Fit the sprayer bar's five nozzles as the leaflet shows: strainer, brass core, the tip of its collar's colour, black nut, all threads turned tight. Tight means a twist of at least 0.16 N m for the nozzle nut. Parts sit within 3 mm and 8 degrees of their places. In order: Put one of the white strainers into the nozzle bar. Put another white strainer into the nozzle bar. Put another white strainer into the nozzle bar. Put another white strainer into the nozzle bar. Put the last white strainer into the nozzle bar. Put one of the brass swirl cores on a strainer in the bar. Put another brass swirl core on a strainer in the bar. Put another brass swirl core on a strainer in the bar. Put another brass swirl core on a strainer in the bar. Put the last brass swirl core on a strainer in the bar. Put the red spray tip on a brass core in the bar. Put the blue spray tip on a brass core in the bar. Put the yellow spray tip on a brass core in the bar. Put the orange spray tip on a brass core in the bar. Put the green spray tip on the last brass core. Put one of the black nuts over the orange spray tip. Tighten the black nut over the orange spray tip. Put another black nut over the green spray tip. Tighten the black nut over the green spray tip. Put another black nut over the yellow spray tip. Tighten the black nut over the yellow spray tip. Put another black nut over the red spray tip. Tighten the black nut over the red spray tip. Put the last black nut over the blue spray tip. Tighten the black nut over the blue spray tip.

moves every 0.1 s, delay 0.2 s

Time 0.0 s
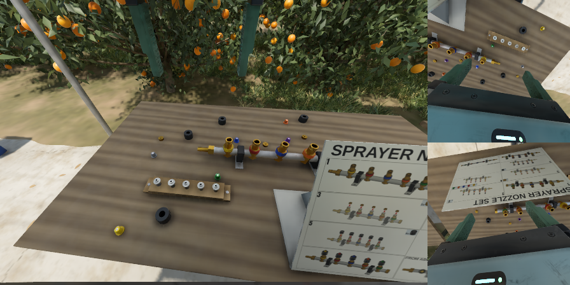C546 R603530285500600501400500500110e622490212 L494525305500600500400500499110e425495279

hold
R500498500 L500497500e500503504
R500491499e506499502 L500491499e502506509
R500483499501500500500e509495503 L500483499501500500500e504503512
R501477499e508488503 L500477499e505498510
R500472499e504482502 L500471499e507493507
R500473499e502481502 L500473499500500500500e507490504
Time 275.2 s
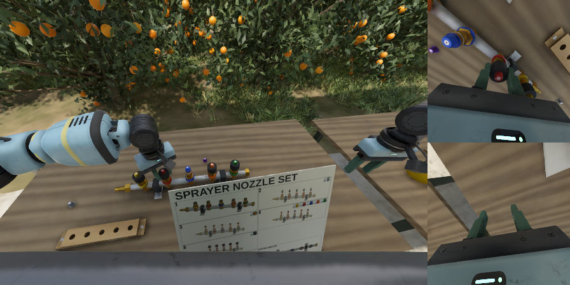C546 R619609318501600501400501500051e643553244 L452623321499600499420499441034e384561286

L501500500500553500500
L501500500500554500500e500495501
L501500500500553500500
L501500500500553500500
L501500500500554500500
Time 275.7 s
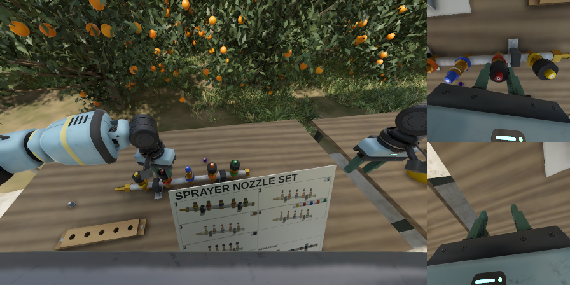C546 R619609318501600501400501500051e643553244 L452622321499600500402499522034e385559286

L501500500500554500500e501496501
L501500500500553500500
L501500500500553500500
L501500500500553500500
L501500500500554500500e501495501
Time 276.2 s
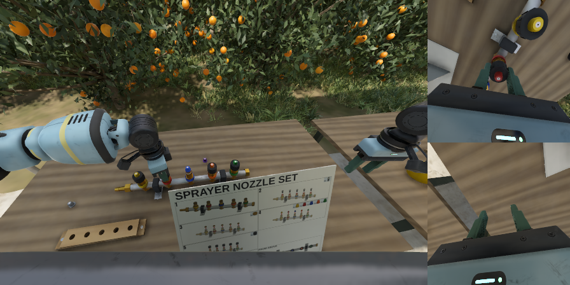C546 R619609318501600501400501500051e643553244 L452623321499600500464500593034e384557287

L501500499500554500500
L501500499500553500500
L501500499500553500500
L501500499500553500500e502496502
L501500499500553501500
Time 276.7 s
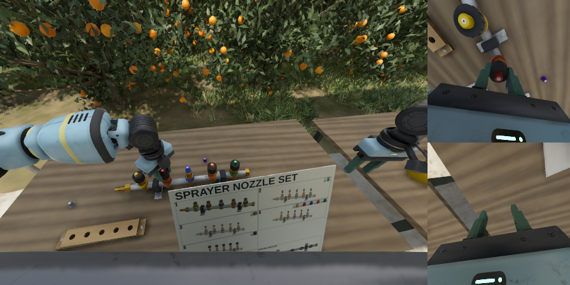C546 R619609318501600501400501500051e643553244 L452623321500600500558500582034e384556287

L501500499500554501500
L501500499500553500500
L501500499500545500500
L501500499500534501500e502496501
L501500499500522501500
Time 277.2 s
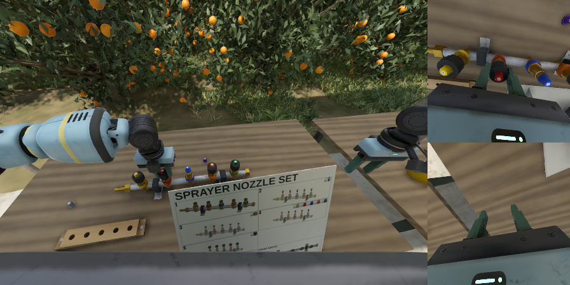C546 R619609317501600501400501500051e643553244 L452622321500600500600500507034e385555287

L501500500500513500500
L501500500500494500500
hold
hold
hold
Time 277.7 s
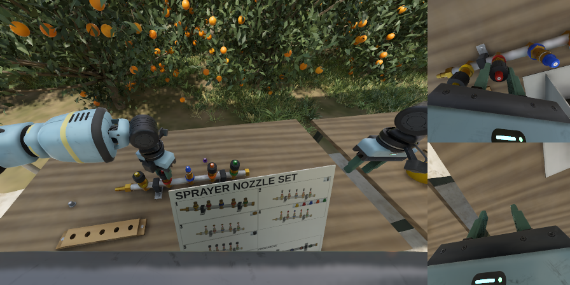C546 R619610318501600501400501500051e643554244 L452623321499600500595501467035e385554287

hold
L500500500500500500500
hold
hold
hold
L500500499500500500516
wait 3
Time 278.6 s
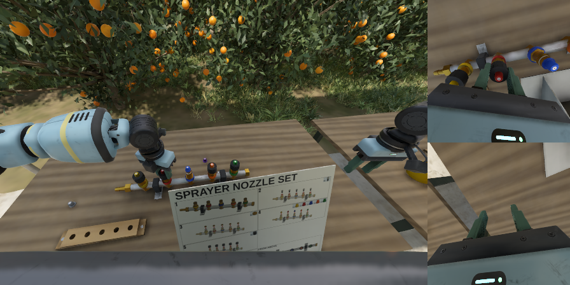C546 R619610318501600501400501500051e643554244 L452623321500600500596500471034e385555287

L500497501500496500500
L500490501500488500500
L500482500500482500500
L500475499500481500500
L499473501500481500500
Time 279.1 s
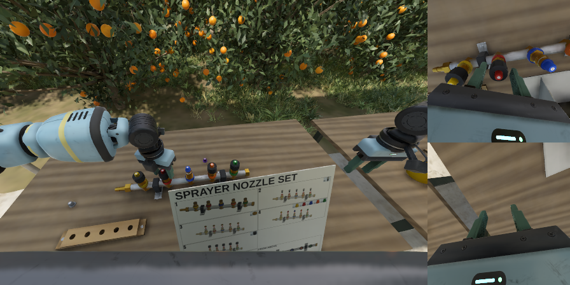C546 R619610318501600501400501500051e643554244 L452621321500600500598500478050e385554287

L496477505500481500500
R500500500 L491484511500479500500
L484494520500474500500e498494498
L478503528500470500500
L475509531500467500500
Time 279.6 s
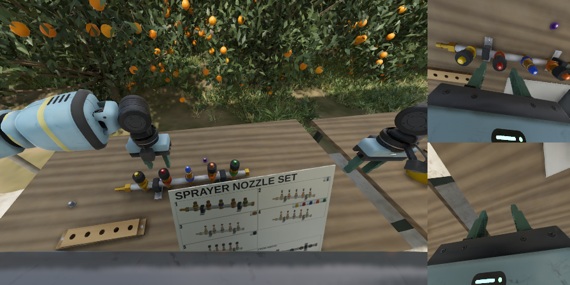C546 R619610318501600501400501500051e643554244 L450609323500600500599500515050e383549286

L474512531500465500500
L475514531500465500500
L475515531500466500500e504505503
L475516531500465500500e506505505
L475516531501465501500e507506506
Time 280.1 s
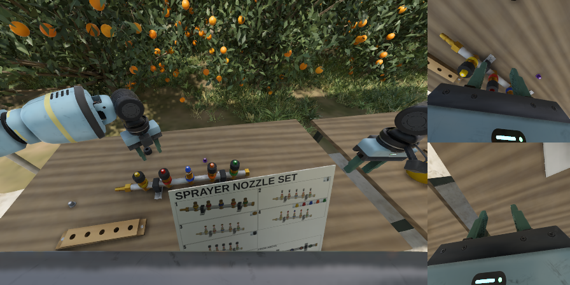C546 R619610318501600501400501500051e643554244 L439613337500600500576500565050e383551286

L475517531501465501500
L475515531501465500500
L475516530500465500500
L477517529500467500500
L480518526500469500500
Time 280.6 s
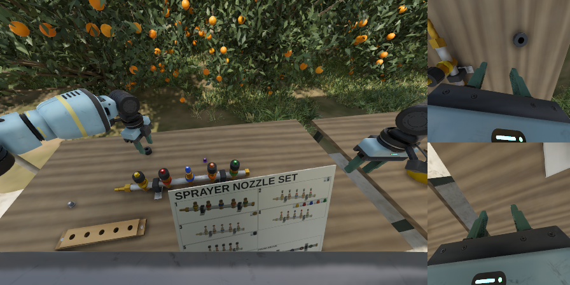C546 R619609318501600501400501500051e643553244 L424622355500600500515500599050e387555289

L483519521501473500500
L489519513501478501500e514508507
L495515506501485501500e509505504
L499507502500493500500
hold
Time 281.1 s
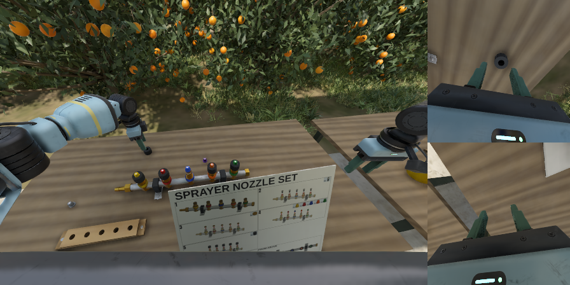C546 R619609318501600501400501500051e643553244 L414631367500600500461501592050e396561294

hold
hold
L501507502
L501515503
L501520502
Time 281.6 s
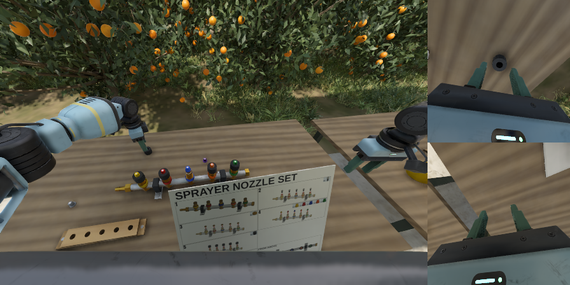C546 R619610318501600501400501500051e643554244 L413634368500600500456500590050e397562295

L500519501
L500516500
L500512500
L500508500
L500507500
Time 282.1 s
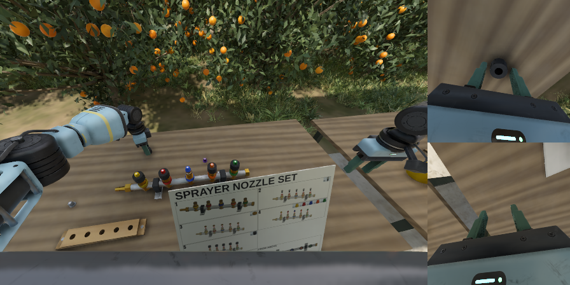C546 R619610318501600501400501500051e643554244 L413643369500600500456501590050e402567296

hold
hold
hold
L500500500500500500460
L500500500500500500460
L500500500500500500460
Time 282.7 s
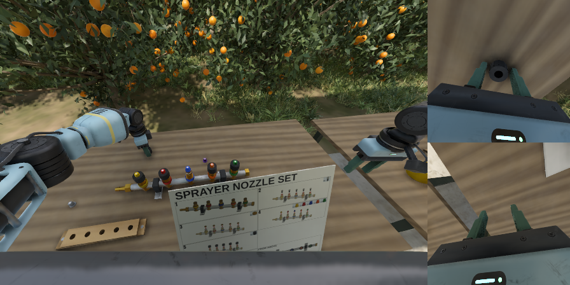C546 R619610318501600501400501500051e643554244 L414645369500600500456500590050e403569296

L500500500500500500466
hold
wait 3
L500493500
L501486500500498500500
L505478497500490500500
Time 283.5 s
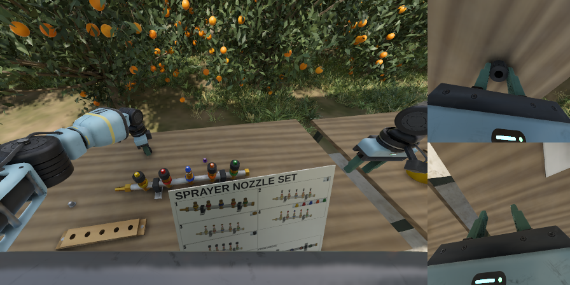C546 R619610318501600501400501500051e643554244 L413645369500600500456500590034e403569296

L511475491500480500500e484482496
L520473485500472500500
L528476479500467500500
L532479476500466500500
L532480476500466500500
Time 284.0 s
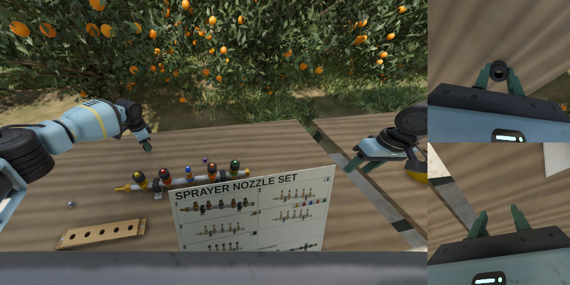C546 R619610318501600501400501500051e643554244 L418634366500600500434500575034e396562294

L533480476500465499500e494487498
L533480475500465499500
L533481475499465499500
L533481476499465500500
L533481476500465500500
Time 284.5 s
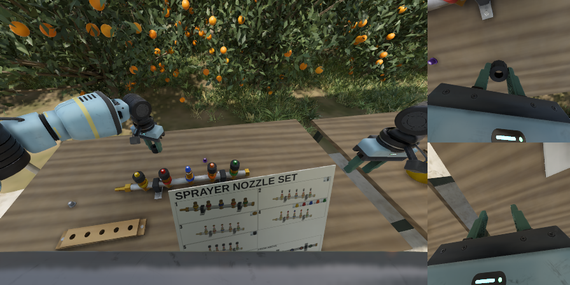C546 R619610318501600501400501500051e643554244 L436623353500600501402499522034e391555291

L533481476500465500500e506489504
L533481476500465499500e508488505
L533482475500466499500e510489506
L534484474500466499500
L534486475499466500500
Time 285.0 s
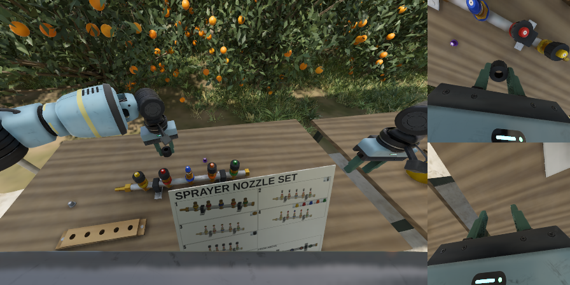C546 R619609318501600501400501500051e643554244 L454613340499600500409500459034e393550293

L533491477499468500500
L529497479500471500500
L520505485500476499500
L512511491500483499500e507502503
L505509496500490500500
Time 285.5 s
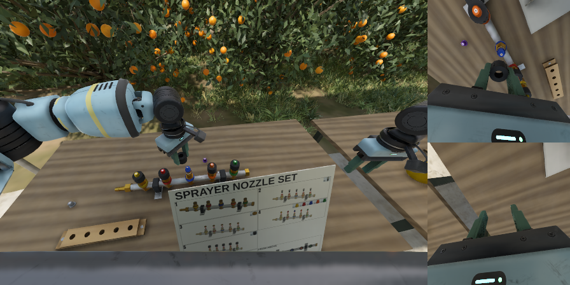C546 R619609318501600501400501500051e643553244 L471607327499600500447499415034e401547297

hold
hold
hold
L499506500
L499512500
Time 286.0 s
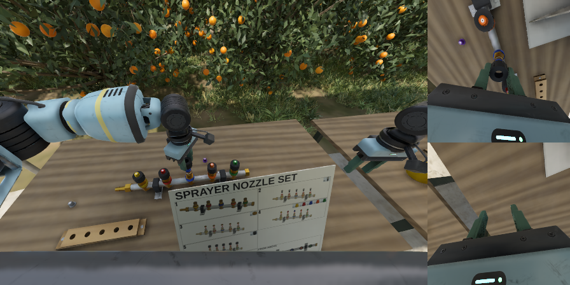C546 R619610318501600501400501500051e643554244 L474610325499600500462500407034e403548298

L499516500
L500516500
L500515500
L500514500
L500511500
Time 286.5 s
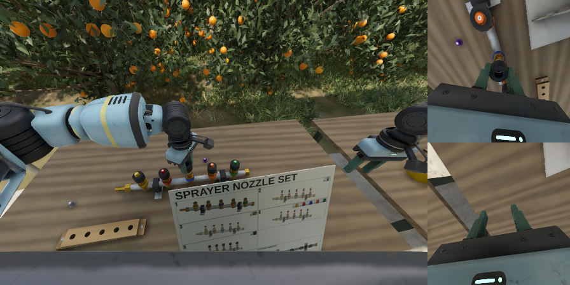C546 R619610318501600501400501500051e643554244 L474616325499600500462500407034e403551298

L500509500
L500505500
L500502500
hold
hold
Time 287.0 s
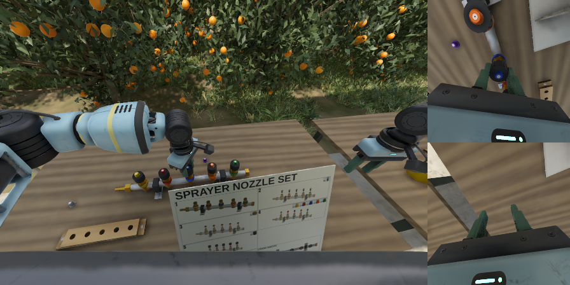C546 R619610318501600501400501500051e643554244 L474621325499600500462500407034e403554298

L500502500500522500500
L500502500500544500500e500497500
L500502500500553500500
L500502500500554500500
L500502500500554500500
L500502500500554501500e501497501
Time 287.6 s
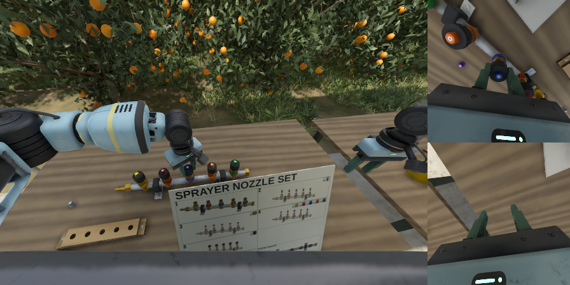C546 R619610318501600501400501500051e643554244 L474621325499600500417500445034e403554299

L500502500500554501500
L500502500500554500500
L499502500500554500500
L499502500500554501500e501497500
L499502500500554501500
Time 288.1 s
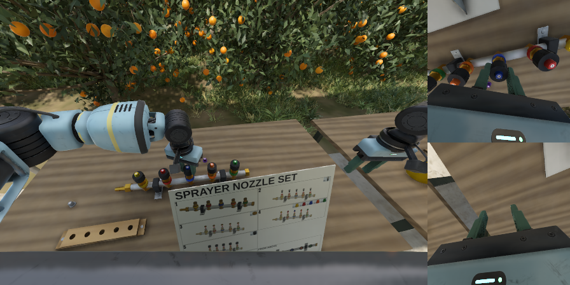C546 R619609318501600501400501500051e643554244 L474621325500600500408500539034e403553299

L499502500500554501500
L499502500500553501500e501498501
L499502500500553501500
L499502500500554501500
L499502500500554501500
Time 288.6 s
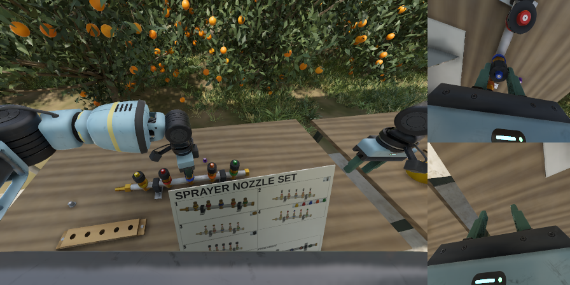C546 R619610318501600501400501500051e643553244 L474621325500600500481500598034e404552299

L499502500500554501500e501497500
L499502500500554501500
L499502500500554500500
L499502500500553500500e500499500
L499502500501553500500
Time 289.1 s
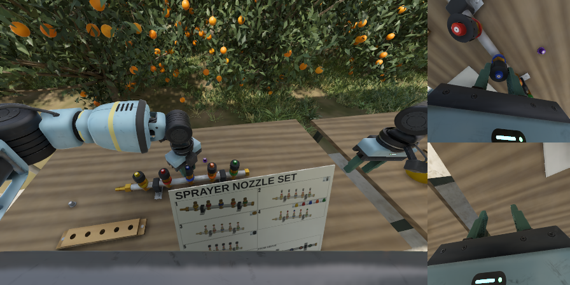C546 R619610318501600501400501500051e643554244 L474622325499600500565500576034e404552299

L499502500501553500500
L499502500500554501500
L500502500500554501500e501498501
L500501500500553500500
L500501500500552500500
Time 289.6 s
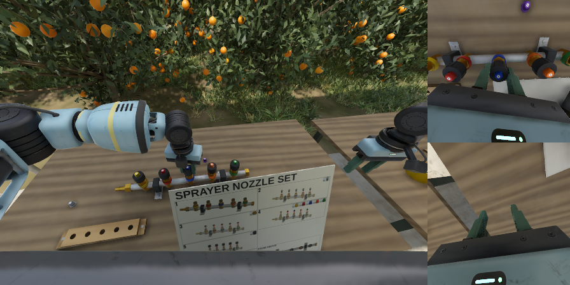C546 R619610318501600501400501500051e643554244 L474622325499600500598501479034e404552299

L500501500500545501500
L500501500500535501500e501497500
L500501500500520500500
hold
hold
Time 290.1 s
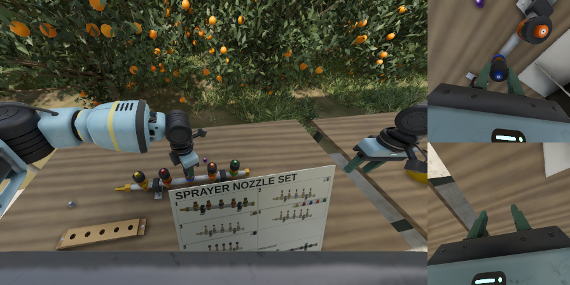C546 R619610318501600501400501500051e643554244 L474622325500600500554500416034e404551299

hold
L500501500500500500511
hold
hold
hold
L500500500500496500500
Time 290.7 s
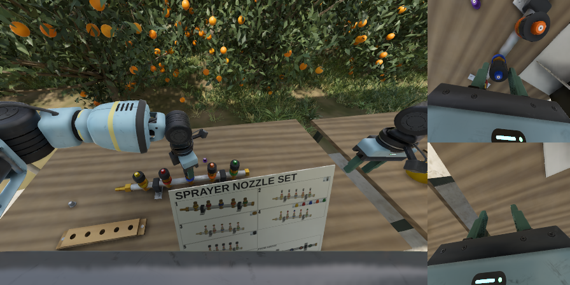C546 R619610318501600501400501500051e643554244 L474622325500600500552500414045e404551299

L500500500500477500500
L500500500500457500500e499500500
L500500500500447500500
L500500500500445500500
L500500500500445500500e501499500
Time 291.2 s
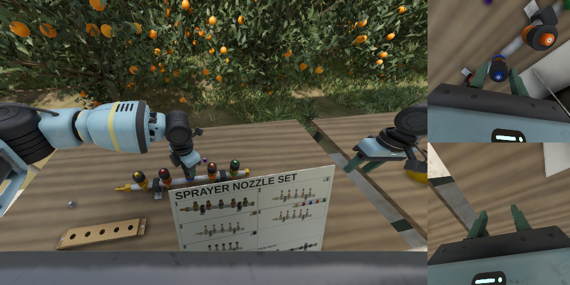C546 R619610318501600501400501500051e643554244 L474622325500600500576500436045e404551299

L500500500500445500500
L500500501500445500500
L500501500500445500500e500501500
L500500500500445500500
L500500500500445500500
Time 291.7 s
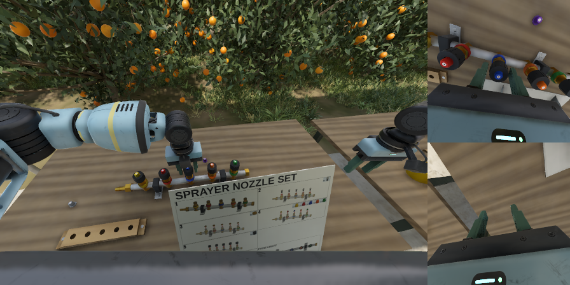C546 R619610318501600501400501500051e643554244 L474622325500600500595500531045e404552299

L500501500500445500500e500501500
L500500500500445500500
L500499500500446500500
L500500499500445500500e499500500
L500500500500445500500
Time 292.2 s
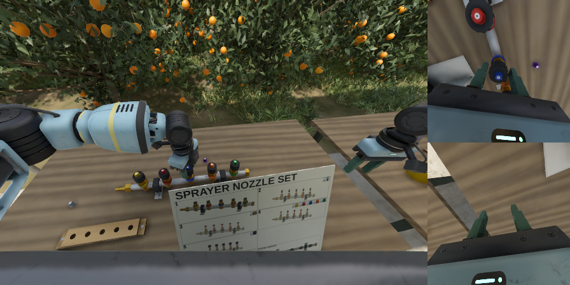C546 R619610318501600501400501500051e643554244 L474622325499600500524500597045e404552299

L500500500500445500500
L500500500500445500500e499501500
L500500500500445500500
L500500500500445499500
L500500500500445499500e499500499
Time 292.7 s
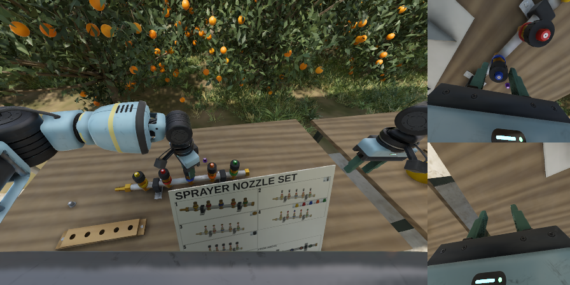C546 R619609318501600501400501500051e643553244 L474622325499600500430499571045e404553299

L500500500500445500500
L500500500500447500500
L500501500500454500500
L500500500500464500500e500499500
L500500500500480500500
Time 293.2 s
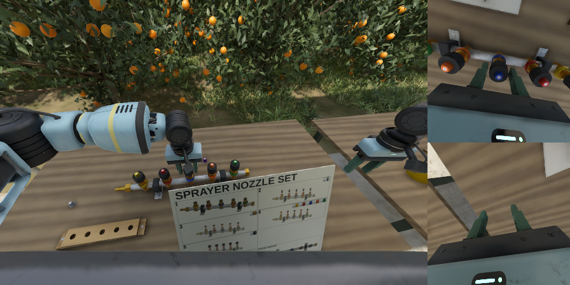C546 R619610318501600501400501500051e643554244 L474622325499600500402499479045e403554299

hold
L500500500500499500500
hold
hold
L500500500500500500479
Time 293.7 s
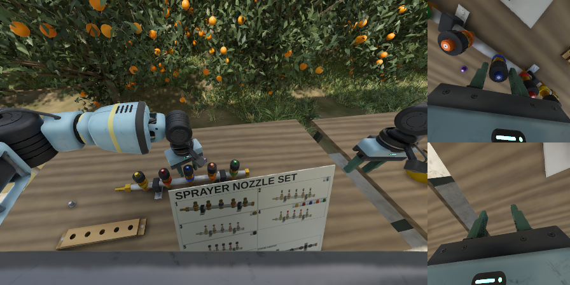C546 R619610318501600501400501500051e643554244 L474622325499600500415499447045e404554299

hold
hold
hold
L500500500500504500500
L500500500500523500500
L500500500500543500500
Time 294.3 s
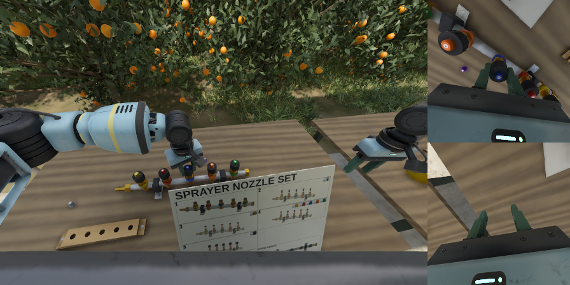C546 R619610318501600501400501500051e643554244 L474622325499600500415499447034e404554299

L500500500500553500500e500498500
L500500500500555500500
L500500500500555500500
L500500500500555500500e500497501
L499500500500555500500
